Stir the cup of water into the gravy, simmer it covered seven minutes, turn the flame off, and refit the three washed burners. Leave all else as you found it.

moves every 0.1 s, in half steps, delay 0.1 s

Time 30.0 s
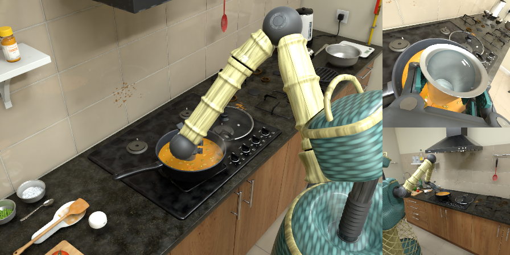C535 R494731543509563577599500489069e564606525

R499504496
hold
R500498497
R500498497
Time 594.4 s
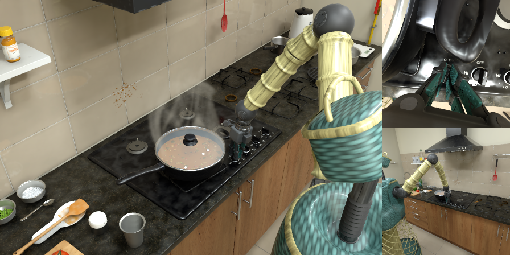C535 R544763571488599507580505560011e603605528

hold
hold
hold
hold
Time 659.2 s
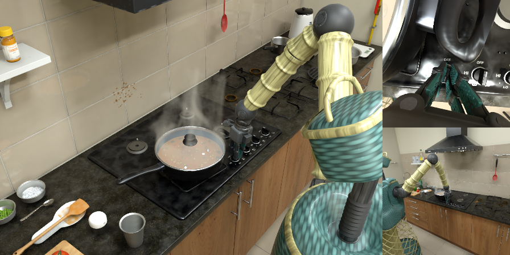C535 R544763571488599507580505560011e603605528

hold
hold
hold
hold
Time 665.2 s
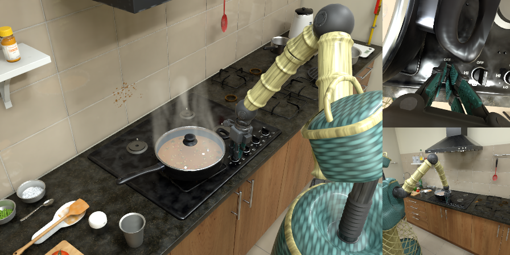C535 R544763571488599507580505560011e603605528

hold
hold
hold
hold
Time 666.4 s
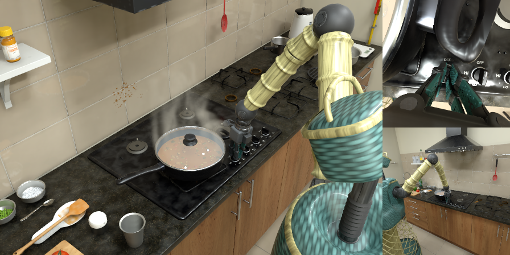C535 R544763571488599507580505560011e603605528

hold
hold
hold
hold
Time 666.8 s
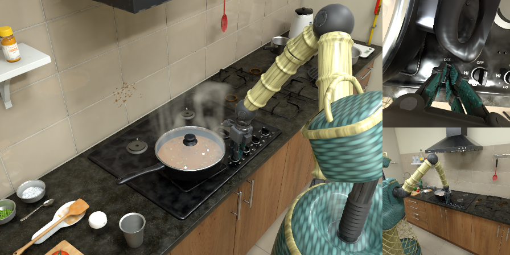C535 R544763571488599507580505560011e603605528

hold
hold
hold
hold
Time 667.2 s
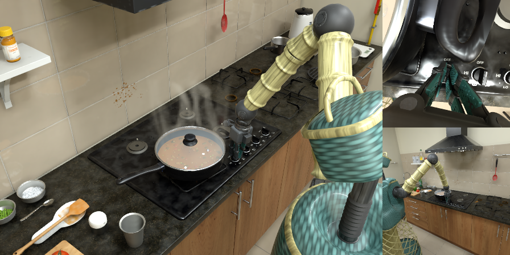C535 R544763571488599507580505560011e603605528

hold
hold
hold
hold
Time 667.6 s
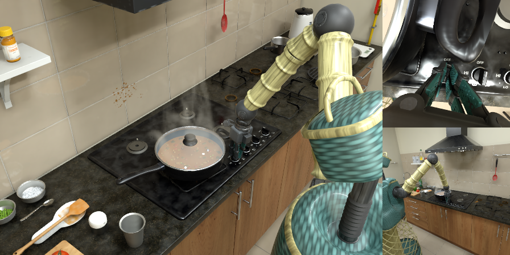C535 R544763571488599507580505560011e603605528

hold
hold
hold
hold
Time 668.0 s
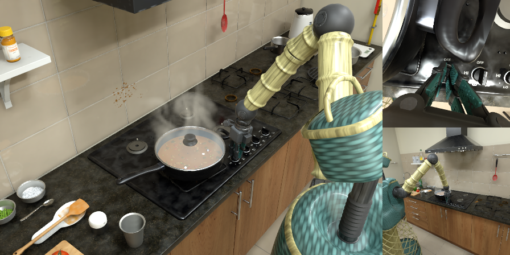C535 R544763571488599507580505560011e603605528

hold
hold
hold
hold
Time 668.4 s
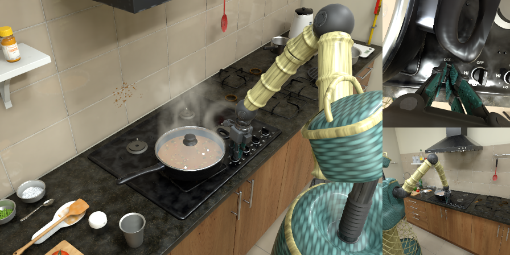C535 R544763571488599507580505560011e603605528

hold
hold
hold
hold
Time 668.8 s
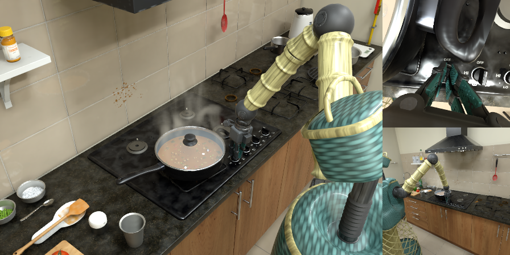C535 R544763571488599507580505560011e603605528

hold
hold
hold
hold
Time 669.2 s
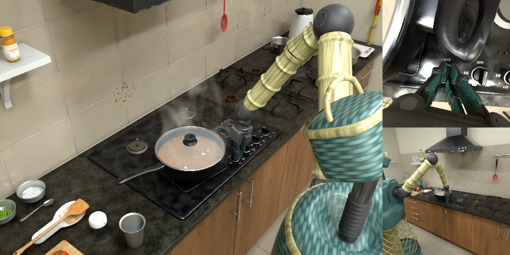C535 R544763571488599507580505560011e603605528

hold
hold
hold
hold
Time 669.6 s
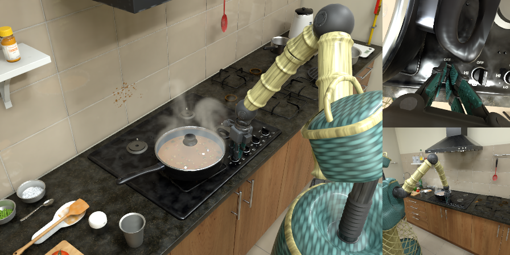C535 R544763571488599507580505560011e603605528

hold
hold
hold
hold
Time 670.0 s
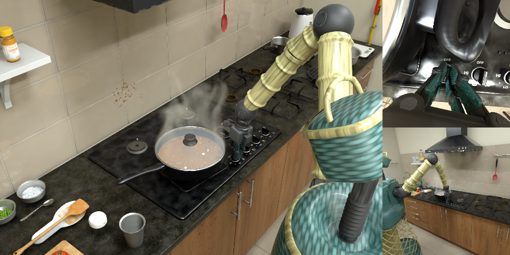C535 R544763571488599507580505560011e603605528

hold
hold
hold
hold
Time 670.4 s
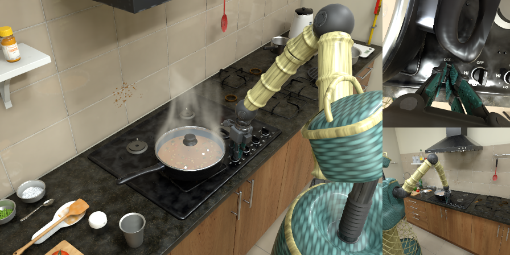C535 R544763571488599507580505560011e603605528

hold
hold
hold
hold
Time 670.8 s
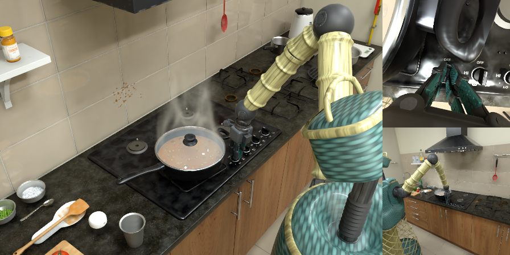C535 R544763571488599507580505560011e603605528

hold
hold
hold
hold
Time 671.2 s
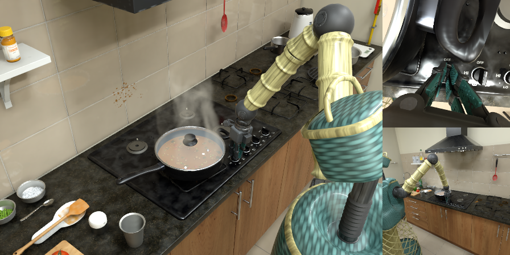C535 R544763571488599507580505560011e603605528

hold
hold
hold
hold
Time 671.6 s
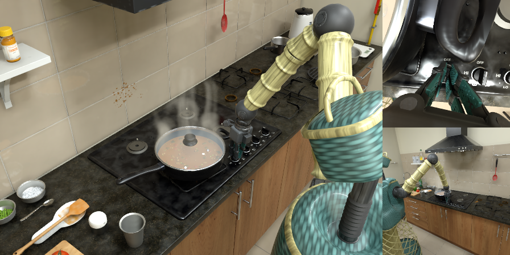C535 R544763571488599507580505560011e603605528

hold
hold
hold
hold
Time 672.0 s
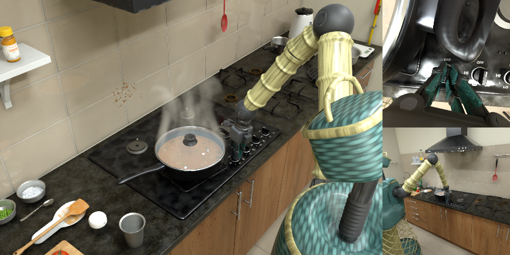C535 R544763571488599507580505560011e603605528

hold
hold
hold
hold
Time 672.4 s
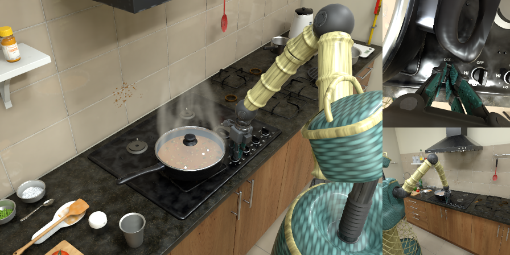C535 R544763571488599507580505560011e603605528

hold
hold
hold
hold
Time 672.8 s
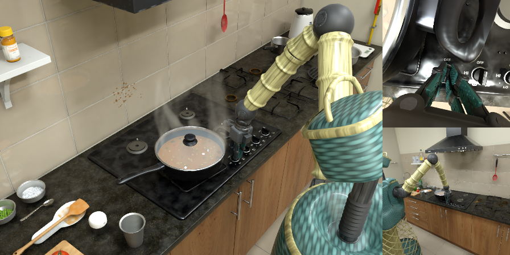C535 R544763571488599507580505560011e603605528

hold
hold
hold
hold
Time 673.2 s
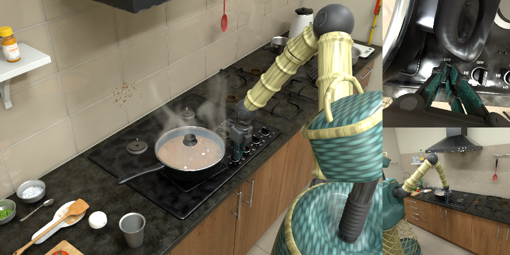C535 R544763571488599507580505560011e603605528

hold
hold
hold
hold
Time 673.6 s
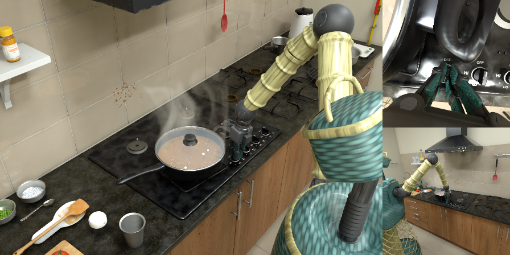C535 R544763571488599507580505560011e603605528

hold
hold
hold
hold
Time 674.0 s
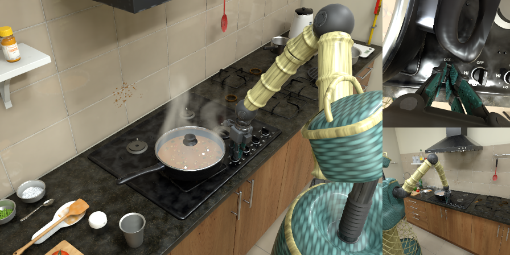C535 R544763571488599507580505560011e603605528

hold
hold
hold
hold
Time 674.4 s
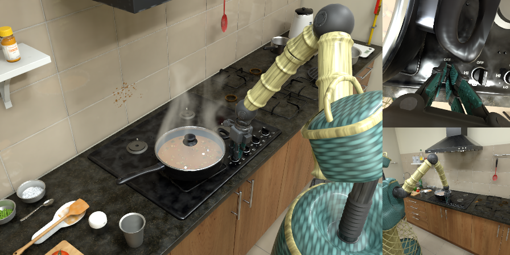C535 R544763571488599507580505560011e603605528

hold
hold
hold
hold
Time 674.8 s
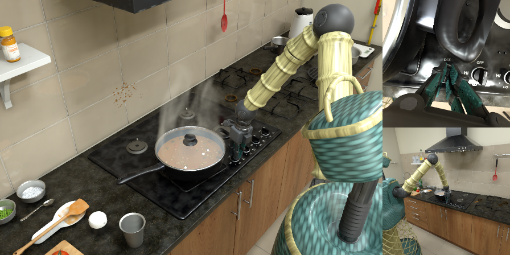C535 R544763571488599507580505560011e603605528

hold
hold
hold
hold
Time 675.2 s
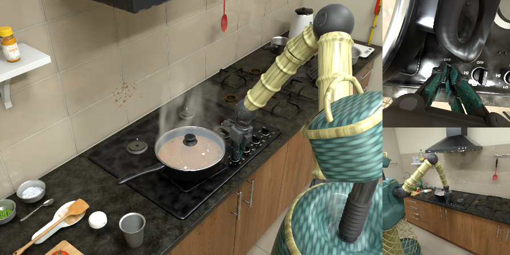C535 R544763571488599507580505560011e603605528

hold
hold
hold
hold
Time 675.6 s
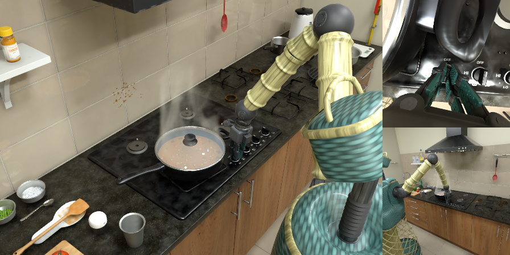C535 R544763571488599507580505560011e603605528

hold
hold
hold
hold
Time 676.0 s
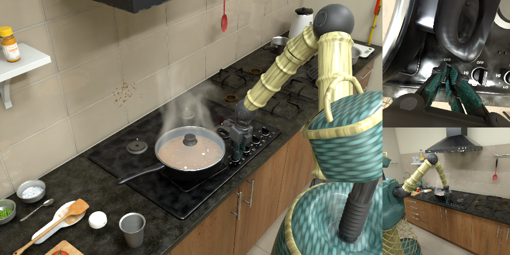C535 R544763571488599507580505560011e603605528

hold
hold
hold
hold
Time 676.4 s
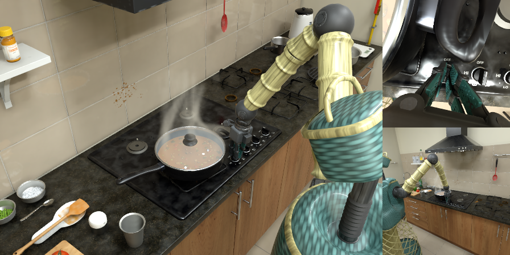C535 R544763571488599507580505560011e603605528

hold
hold
hold
hold
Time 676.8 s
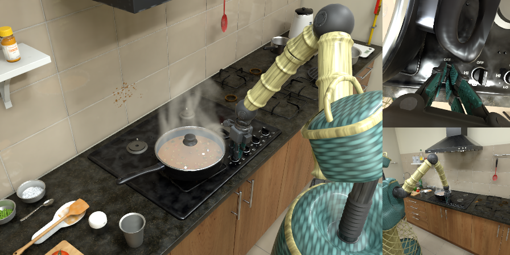C535 R544763571488599507580505560011e603605528

hold
hold
hold
hold
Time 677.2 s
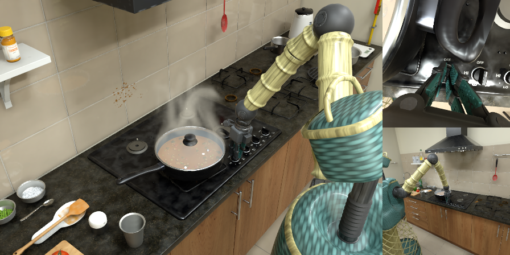C535 R544763571488599507580505560011e603605528

hold
hold
hold
hold
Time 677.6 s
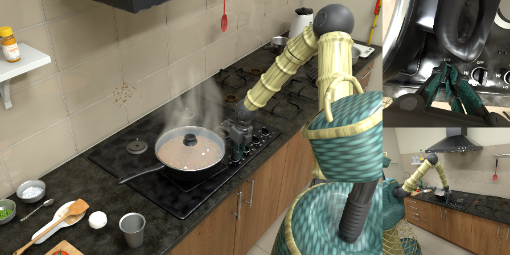C535 R544763571488599507580505560011e603605528

hold
hold
hold
hold
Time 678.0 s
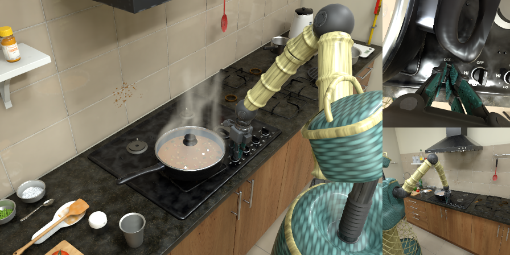C535 R544763571488599507580505560011e603605528

hold
hold
hold
hold
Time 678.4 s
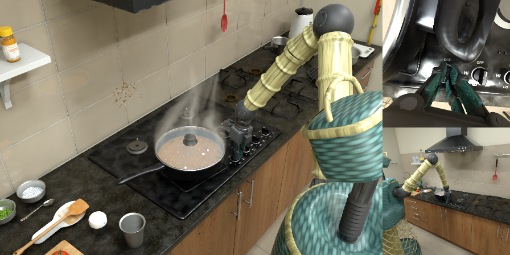C535 R544763571488599507580505560011e603605528

hold
hold
hold
hold
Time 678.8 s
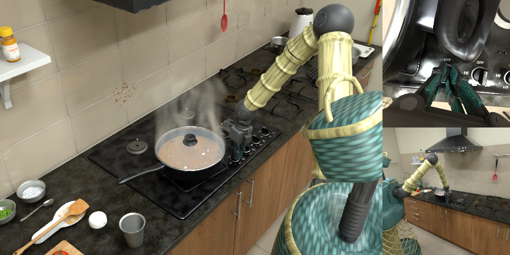C535 R544763571488599507580505560011e603605528

hold
hold
hold
hold
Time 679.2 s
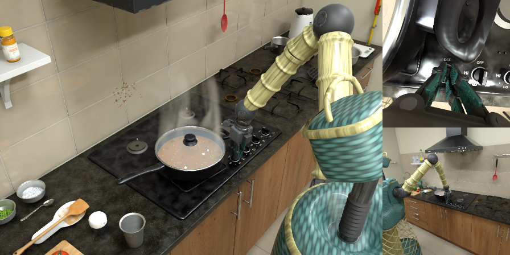C535 R544763571488599507580505560011e603605528

hold
hold
hold
hold
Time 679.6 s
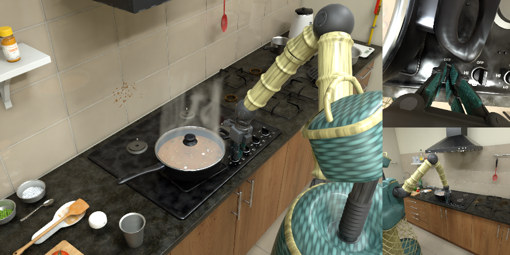C535 R544763571488599507580505560011e603605528

hold
hold
hold
hold
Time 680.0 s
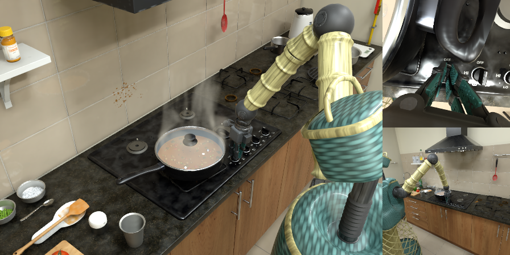C535 R544763571488599507580505560011e603605528

hold
hold
hold
hold
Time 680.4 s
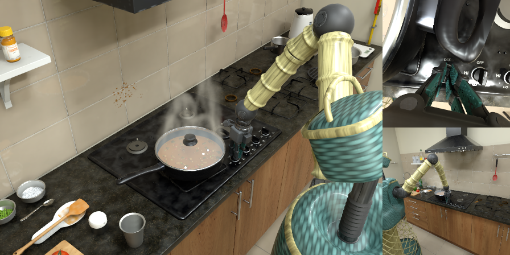C535 R544763571488599507580505560011e603605528

hold
hold
hold
hold
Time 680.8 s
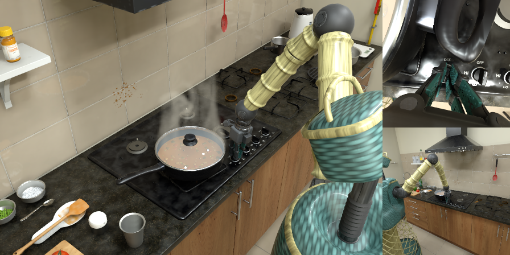C535 R544763571488599507580505560011e603605528

hold
hold
hold
hold
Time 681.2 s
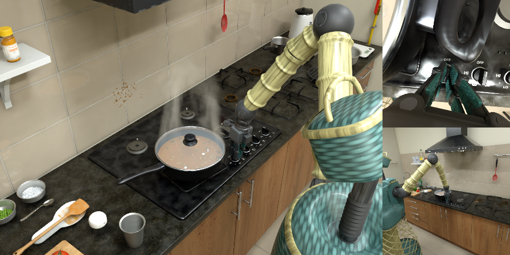C535 R544763571488599507580505560011e603605528

hold
hold
hold
hold
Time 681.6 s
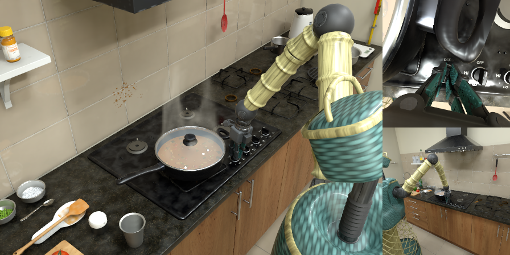C535 R544763571488599507580505560011e603605528

hold
hold
hold
hold
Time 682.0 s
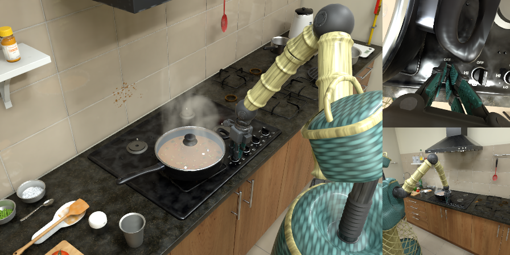C535 R544763571488599507580505560011e603605528

hold
hold
hold
hold
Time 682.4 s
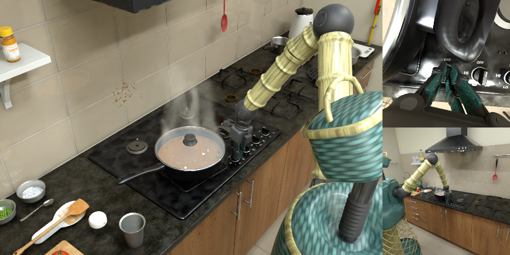C535 R544763571488599507580505560011e603605528

hold
hold
hold
hold
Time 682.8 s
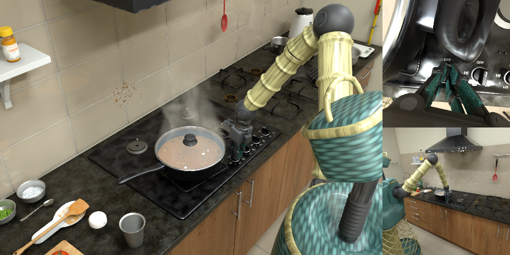C535 R544763571488599507580505560011e603605528

hold
hold
hold
hold
